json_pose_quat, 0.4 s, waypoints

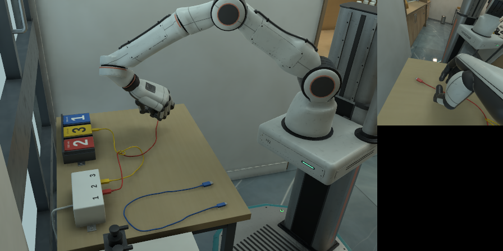R 362 -468 62, -20 -29 -93, -79 61 -2, 3, tips 24 49 155, 26 85 157, 9 61 105, -14 57 94, -30 55 85. Base. Camera 1056 572 773, -55 -66 -52, -78 62 4
{"arm": {"position": [0.362, -0.468, 0.062], "rotation": [0.157, 0.432, -0.883, 0.089], "gripper": 0.003, "thumb": [0.024, 0.049, 0.155], "index": [0.026, 0.085, 0.157], "middle": [0.009, 0.061, 0.105], "ring": [-0.014, 0.057, 0.094], "little": [-0.030, 0.055, 0.085]}, "base": [0.000, 0.000, 0.000]}

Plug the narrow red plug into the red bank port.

{"arm": {"position": [0.323, -0.506, 0.015], "rotation": [0.163, 0.375, -0.908, 0.086], "gripper": 0.004, "index": [0.025, 0.085, 0.157], "middle": [0.009, 0.061, 0.106], "little": [-0.029, 0.056, 0.084]}}
